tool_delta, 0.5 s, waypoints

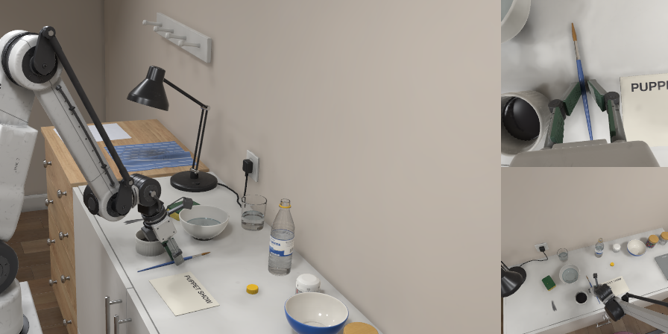R -147 910 1644, 36 91 23, 54 0 -84, 15. Camera 925, 2 36 93, 100 -6 0

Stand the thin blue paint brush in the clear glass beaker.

R500500500500500500485
